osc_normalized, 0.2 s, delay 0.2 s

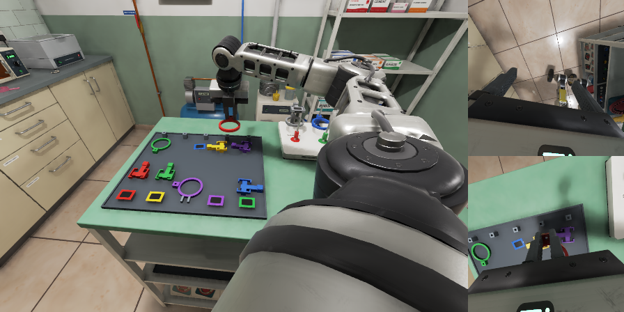R 425 -530 983, 15 -26 -95, -86 -50 0, 15. L 420 358 1069, 0 0 -100, 0 -100 0, 110. Base. Head -55 40. Camera 89 -70 1281, 44 -63 -64, -82 -57 0

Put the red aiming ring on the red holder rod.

[-0.224, -0.169, 0.052, 0.000, 0.000, 0.000, 1.00, 0.000, 0.000, 0.000, 0.000, 0.000, 0.000, -1.00, 0.000, 0.000, 0.000, 0.000, 0.000]
